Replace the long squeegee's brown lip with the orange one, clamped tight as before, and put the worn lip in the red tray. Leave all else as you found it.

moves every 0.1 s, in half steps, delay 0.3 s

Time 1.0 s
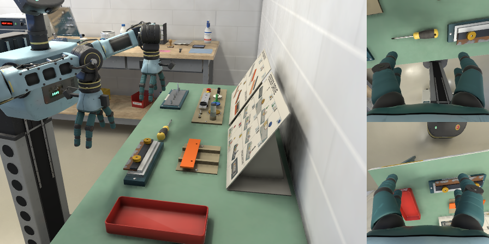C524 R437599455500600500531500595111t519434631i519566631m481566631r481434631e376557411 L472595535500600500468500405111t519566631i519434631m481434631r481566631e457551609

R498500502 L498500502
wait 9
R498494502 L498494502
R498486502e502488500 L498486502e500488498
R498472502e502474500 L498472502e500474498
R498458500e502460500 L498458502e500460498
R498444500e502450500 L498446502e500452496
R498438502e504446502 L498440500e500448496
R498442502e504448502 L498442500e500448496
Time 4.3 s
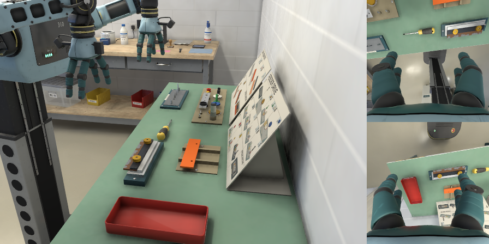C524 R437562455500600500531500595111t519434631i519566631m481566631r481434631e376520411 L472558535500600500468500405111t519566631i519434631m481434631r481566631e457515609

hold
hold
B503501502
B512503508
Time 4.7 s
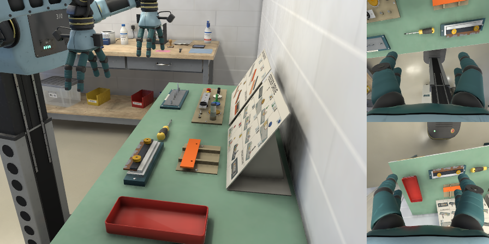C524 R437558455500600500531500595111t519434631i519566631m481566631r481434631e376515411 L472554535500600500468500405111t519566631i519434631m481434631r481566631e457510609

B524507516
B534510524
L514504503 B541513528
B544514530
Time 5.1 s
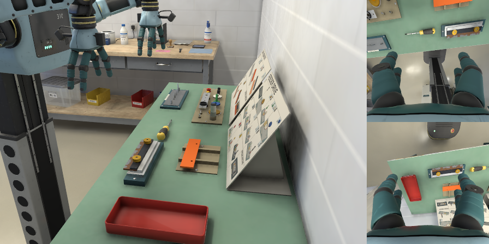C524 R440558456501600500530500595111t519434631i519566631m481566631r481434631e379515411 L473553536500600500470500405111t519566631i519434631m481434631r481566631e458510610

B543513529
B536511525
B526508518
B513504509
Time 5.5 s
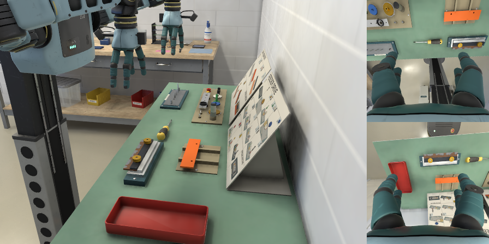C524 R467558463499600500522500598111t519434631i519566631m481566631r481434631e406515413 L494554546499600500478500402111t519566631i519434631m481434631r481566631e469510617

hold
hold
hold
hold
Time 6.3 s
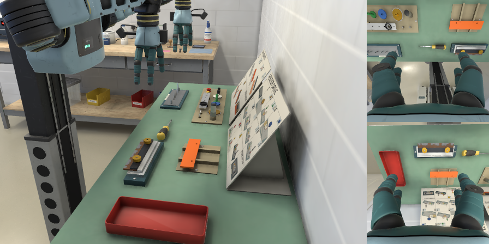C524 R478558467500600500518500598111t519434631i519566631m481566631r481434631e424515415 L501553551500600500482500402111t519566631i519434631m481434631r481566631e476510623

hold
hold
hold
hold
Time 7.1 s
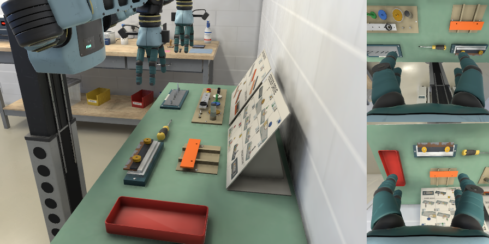C524 R479558468500600500517500598111t519434631i519566631m481566631r481434631e425515415 L502554551499600500482500402111t519566631i519434631m481434631r481566631e476510623

R498504504t500511500i500489500m500489500r500511500 L460498581
R498504502t500511494i500489497m500489497r500511497 L467500568
Rt500513488i500488491m500488491r500512491 L479500543
Rt500517483i500486486m500486486r500514486 L489500519
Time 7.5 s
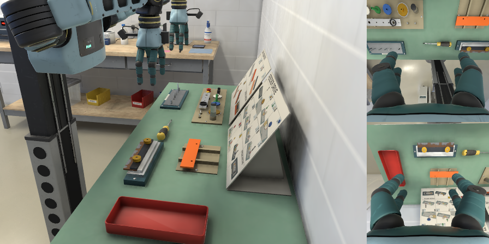C524 R479559468500600500517500598087t519449631i519552631m481552631r481448631e424516415 L496554563500600500482500402111t519566631i519434631m481434631r481566631e471512632

Rt500514485i500484483m500484483r500516483
Rt500510489i500487486m500487486r500513486
Rt500504496i500491490m500491490r500509490
Rt500502497i500497496m500497496r500503496
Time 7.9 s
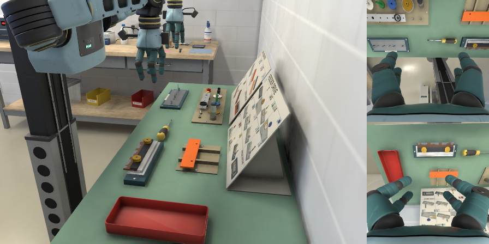C524 R479559468500600500517500598054t519467618i519537622m481537622r481463622e425516415 L493554570500600500482500402111t519566631i519434631m481434631r481566631e466514640

Ri500498497m500498497r500502497
Rt500505498i500494498m500494498r500506498
R496498502t500501500i500499500m500499500r500501500 L496498502
Ri500500499m500500499r500500499
Rt500498500i500502500m500502500r500498500 L496498502
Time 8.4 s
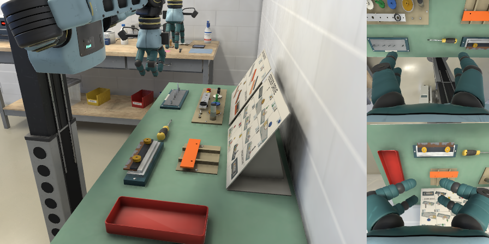C524 R479559468500600500517500598036t519474610i519526611m481526611r481474611e424516415 L493554570500600500482500402111t519566631i519434631m481434631r481566631e466514640

hold
Rt500499500
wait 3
R500502498498504498500
R506508496494512496500
R513518491491522491500
R521526488485530487500
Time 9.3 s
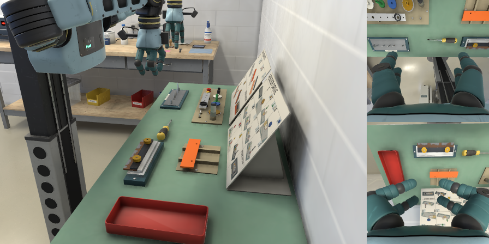C524 R479559468500600500517500598034t519475610i519525610m481525610r481475610e424516415 L493554570500600500482500402111t519566631i519434631m481434631r481566631e465514640

R529532482483538481500
R538536481480546474500
R544540479480554466500
R548542479481560456500
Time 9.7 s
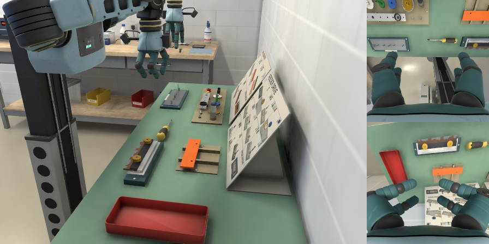C524 R481562466504600495528504596034t519475610i519525610m481525610r481475610e425516415 L493554570500600500482500402111t519566631i519434631m481434631r481566631e465514640

R554540480484564449500
R559538484490564439500
R565534493497562428500
R572528503510558417500e520524507
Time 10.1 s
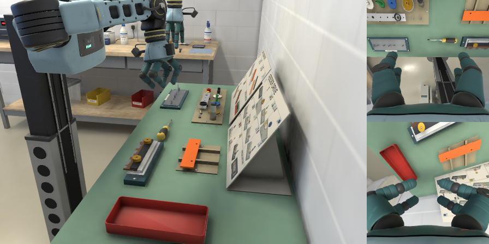C524 R489569462517597481556506582034t519475610i519525610m481525610r481475610e428517416 L493554570500600500482500402111t519566631i519434631m481434631r481566631e465514640

R580518524525548406500e518522507
R587506549544532399500e512526503
R587490577560506398500e502532498
R579468604569476403500e489538489
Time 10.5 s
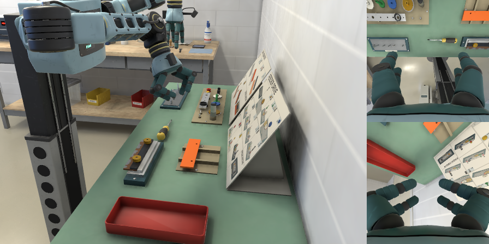C524 R501575460543584467581481556034t519475610i519525610m481525610r481475610e432521417 L493554570500600500482500402111t519566631i519434631m481434631r481566631e465514640

R557450629570446415500e477538484
R524442642559418430500e464538477
R481450645542400445500e454538477 Le504508496
R436474638521388461500e448536476 Le500498500
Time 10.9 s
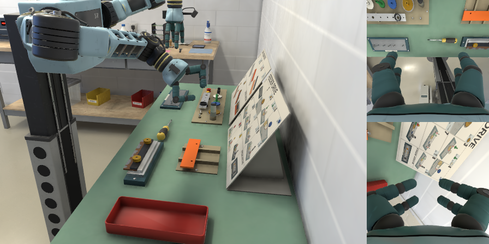C524 R517574471581556482558425532034t519475610i519525610m481525610r481475610e433525418 L493554570500600500482500402111t519566631i519434631m481434631r481566631e465514640

R397508625504386478500e447534478
R366548604486388495500e451528480
R350584577471394510500e463528489
R348614543458404525500e471526492
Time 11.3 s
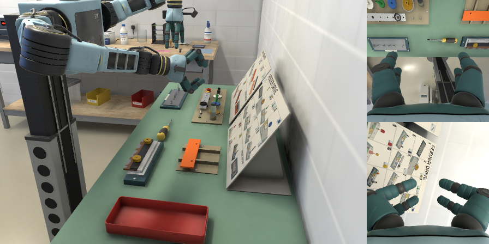C524 R518564497589522540513404524034t519475610i519525610m481525610r481475610e427531414 L493554570499600500482500402111t519566631i519434631m481434631r481566631e466514640

R357640504441418536500e482524497
R374648467431436543500e490522499
R395646430423454544500e496518502
R419636402417472542500e500520504
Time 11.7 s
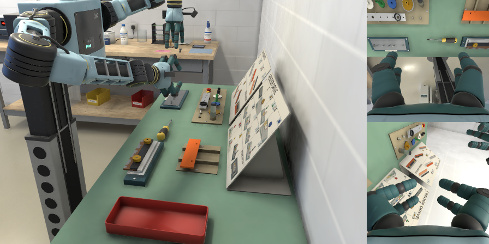C524 R493576513550530581495407537034t519475610i519525610m481525610r481475610e420536412 L493554570500600500482500402111t519566631i519434631m481434631r481566631e465514640

R443618379413486538500e504518504
R462596369414498530500e504518504
R478574368418508522500e504516504
R487554375427514517500e504516504
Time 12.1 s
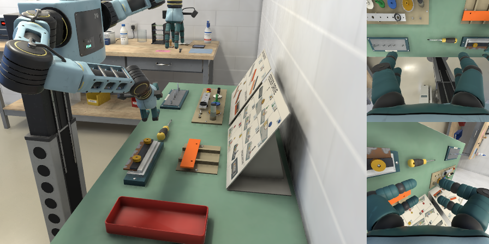C524 R474601504513570570499430571034t519475610i519525610m481525610r481475610e417539411 L493554570500600500482500402111t519566631i519434631m481434631r481566631e465513640

R494536387435516511500e504512502
R497522404445516506500e504508502
R499510426458514503500e504506502
R500504448470510502500e504506502
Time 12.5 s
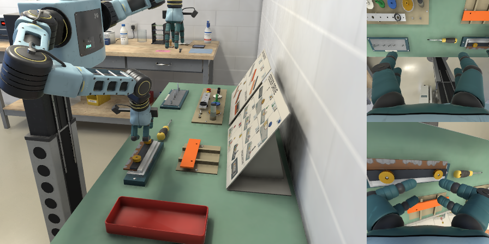C524 R469617481501595530508470595034t519475610i519525610m481525610r481475610e417542412 L493553570500600500482500402111t519566631i519434631m481434631r481566631e465513640

R498502470482506501500
hold
hold
R498498500498500500500
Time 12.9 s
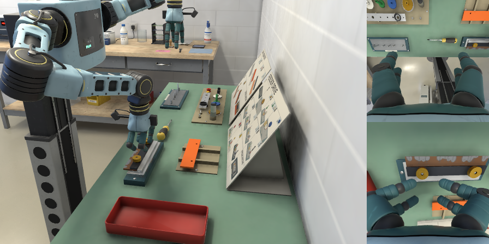C524 R469620466500600504517496598034t519475610i519525610m481525610r481475610e417543412 L493554570500600500482500402111t519566631i519434631m481434631r481566631e465514640

hold
hold
R498518500500506500500
R498538500500512500500
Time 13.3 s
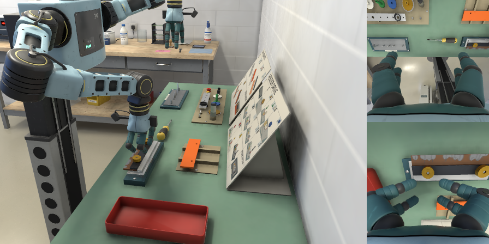C524 R469620464500600500518500598034t519475610i519525610m481525610r481475610e417543412 L493554570500600500482500402111t519566631i519434631m481434631r481566631e465514640

R496550500500516500500
R498548500500514498500
R498542500t500504498i500494497m500494497r500506497
R498534500t500502499i500498499m500498499r500502499
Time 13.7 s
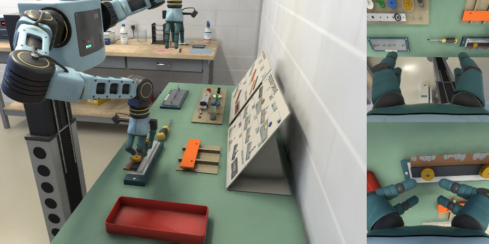C524 R469624464500600500522500598034t519475610i519525610m481525610r481475610e418544412 L493554570500600500482500402111t519566631i519434631m481434631r481566631e465514640

R496522500498502500500t500506497i500492496m500492496r500508496
Rt500500501i500501501m500501501r500499501
Rt500499501
hold
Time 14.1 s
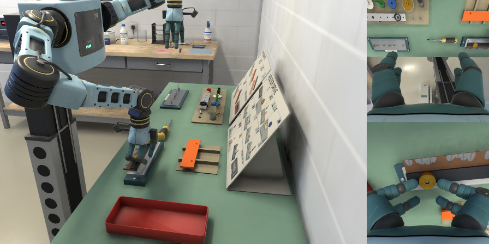C524 R469631464500600500527500596029t519477609i519522608m481522608r481478608e418547413 L493554570500600500482500402111t519566631i519434631m481434631r481566631e465514640

Ri500502501
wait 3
R500500500
hold
hold
R500498500
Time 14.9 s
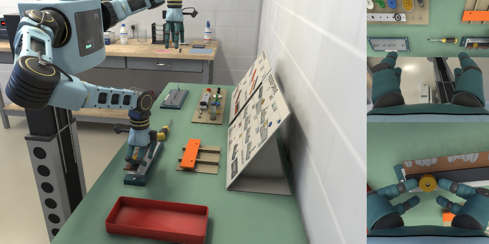C524 R468632464500600499527501596030t519477609i519523609m481523609r481477609e419548414 L493554570500600500482500402111t519566631i519434631m481434631r481566631e465514640

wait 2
R498498502t500505500i500495500m500495500r500505500
R498498504502498500500
R498498504502488500500t500505500i500495500m500495500r500505500
R498498506502470500500t500500499i500495500m500495500r500505500
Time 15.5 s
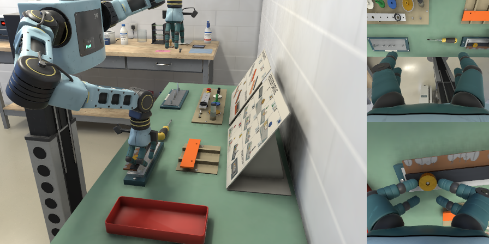C524 R469632464500600499527501596030t519477609i519523609m481523609r481477609e419548414 L493554570500600500482500402111t519566631i519434631m481434631r481566631e465514640

R497500514500430498500t500502499i500498499m500498499r500502499
R497500520500390498500t500504497i500495496m500497497r500503497e518494505
R492500523500362500500t500503498i500496497m500499498r500501498
R488498521498352500500t500503498
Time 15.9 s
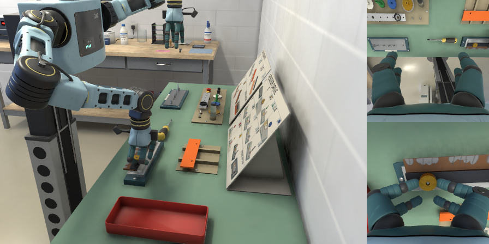C524 R469632465500600501517499599024t519479610i519520610m481517609r481483609e419548414 L493554570500600500482500402111t519566631i519434631m481434631r481566631e465514640

R485498519498350500500i500496497m500499499r500501499
R481498515500350498500t500504498i500495497
R477498512500348500500e506488498
R475498506500348500500t500503499e504482496
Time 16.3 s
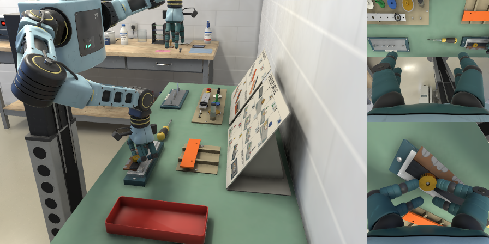C524 R468632468500600500442500581023t519480609i519520609m481516607r481484607e422547415 L493554570500600500482500402111t519566631i519434631m481434631r481566631e465513640

R476498500500348500500e498482494
R476498494500350500500e494482494
R477498490500350500500e492482493
R479498484500350500500e487482491
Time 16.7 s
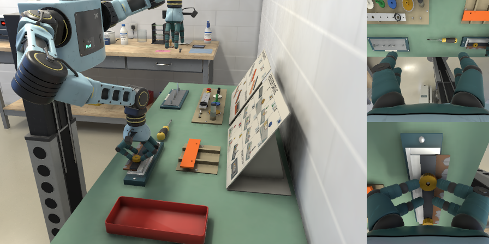C524 R464632470500600500400500505023t519481609i519520609m481515606r481485606e423545414 L493554570500600500482500402111t519566631i519434631m481434631r481566631e465514640

R483498481500348500500e488482493
R490498477500348500500e488482493
R494498477500348498500e486484493
R500498476500348498500e488482493
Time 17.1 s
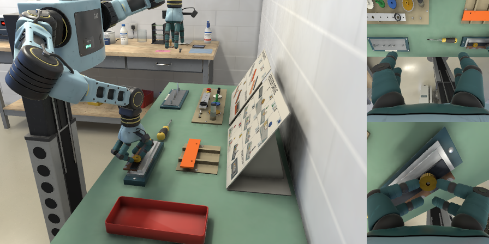C524 R460632469500600500433500426023t519481609i519520609m481515606r481485606e421542413 L493553570500600500482500402111t519566631i519434631m481434631r481566631e465514640

R506498476500348500500e496482496
R512498479500350500500e502482498
R515498483498350500500e508486501
R519498485500350500500e510486501
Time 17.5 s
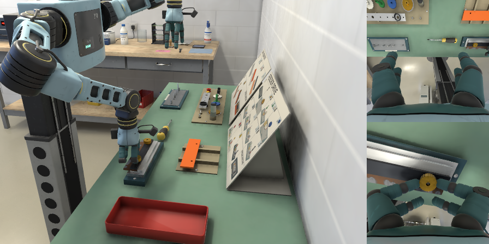C524 R459632464501600500517500401023t519481609i519520609m481515606r481485606e418540412 L493553570500600500482500402111t519566631i519434631m481434631r481566631e465514640

R523498490500348500500e518484503
R524498496500348500500e520492505
R524498502498348498500e520500507
R522498506498356498500t500502499i500496498
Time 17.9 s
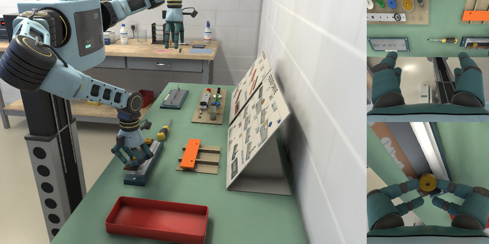C524 R462632461500600501588500452023t519481609i519520609m481515606r481485606e419537412 L493554570500600500482500402111t519566631i519434631m481434631r481566631e465514640

R518498507500386500500t500501499i500499499
R510498507500424500500t500499500i500501500m500501500r500499500
R504498506500462500500t500497500i500503500m500503500r500497500
Rt500496500i500504500m500504500r500496500
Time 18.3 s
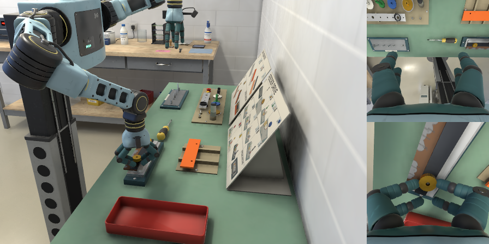C524 R466632461500600500593500537023t519480609i519520609m481515606r481485606e422536412 L493554570500600500482500402111t519566631i519434631m481434631r481566631e465513640

hold
Rt500499500i500501500m500504501r500496501
Rm500504502r500496502
Rm500504502r500496502
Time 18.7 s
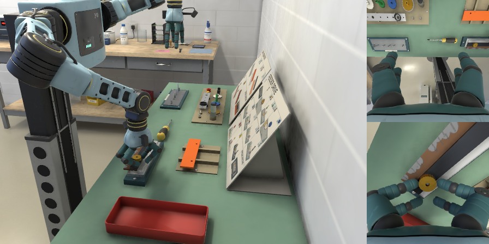C524 R467631462500600500581500558029t519477609i519523609m481518607r481482607e423536413 L493554570500600500482500402111t519566631i519434631m481434631r481566631e465513640

R498498500500506500500
R496500498498518500500m500502501r500498501
R492500497498548500500
R484500495500590500500
R478500496500626498500
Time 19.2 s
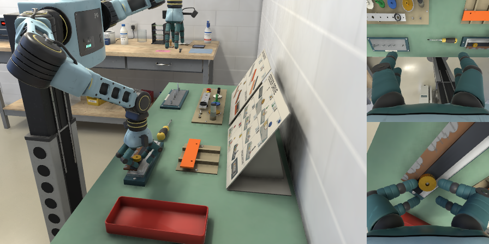C524 R467631462500600500583500556030t519477609i519523609m481522608r481478608e423536413 L493554570500600500482500402111t519566631i519434631m481434631r481566631e465513640

R474500500500644498500
R474500504500650500500e482508495
R475498510500650500500e488508497
R479498514500650500500e494510500
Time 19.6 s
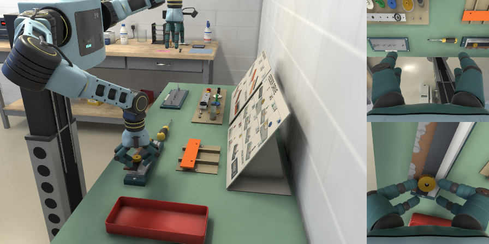C524 R465632461500600500600500506030t519477609i519523609m481523609r481477609e421537412 L493554570500600500482500402111t519566631i519434631m481434631r481566631e465513640

R483498519500652500500e496510500
R488498521500652498500
R490500523500652498500
R496500524500650498500
